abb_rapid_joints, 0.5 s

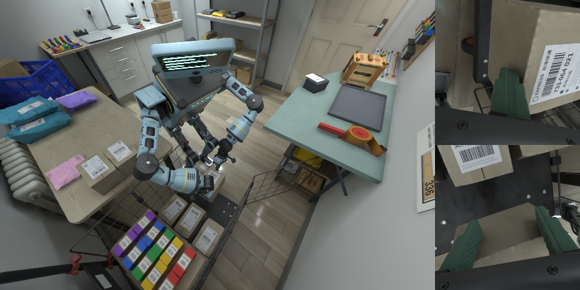R joints 117 44 -117 92 88 -72 127, 470 -304 549, -26 -12 -96, -94 -20 28, 65. L joints 122 0 -127 94 -112 29 -65, 421 -114 557, 3 -44 -90, 11 -89 44, 0. Torso joints 239. Base. Camera 818 -483 1490, -46 44 -77, 71 71 -2
T_ROB_R: MoveAbsJ [117.3,44.1,-116.6,92.2,88.1,-72.1,127.0], vmax, fine, tool0;
T_ROB_R: g_MoveTo 65.0;
T_ROB_L: MoveAbsJ [121.7,-0.4,-126.6,93.7,-111.5,29.1,-65.0], vmax, fine, tool0;
T_ROB_L: g_MoveTo 0.0;
Set_torso [239.4];
Set_base [0.0,0.0,0.0];

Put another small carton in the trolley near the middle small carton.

T_ROB_R: MoveAbsJ [104.8,34.8,-117.8,75.0,86.7,-61.6,122.4], vmax, fine, tool0;
T_ROB_R: g_MoveTo 64.7;
T_ROB_L: MoveAbsJ [103.9,-3.1,-126.1,74.9,-116.6,24.0,-75.1], vmax, fine, tool0;
T_ROB_L: g_MoveTo 0.3;
Set_torso [238.5];
